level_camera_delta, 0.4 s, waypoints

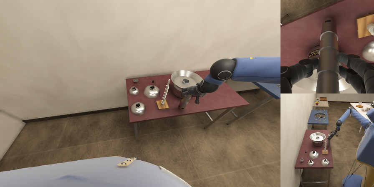R 380 547 480, 14 85 51, -97 0 26, 34, tips 0 -28 176, 15 28 178, -15 30 178. Base. Camera 768, 0 74 67, 100 1 0

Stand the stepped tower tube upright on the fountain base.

R511344530501501500485t500522492i500482495m500482494 B500500500
